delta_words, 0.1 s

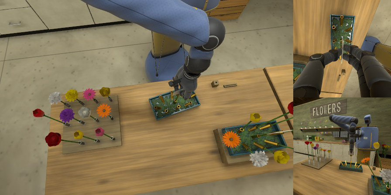R 159 706 299, -2 100 4, -31 -4 95, 0, tips 0 -10 176, 15 10 178, -15 10 178. Base. Camera 1711, -1 94 35, 100 1 0

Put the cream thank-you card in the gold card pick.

R down 3t500509496i500493497m500493497 B500500500
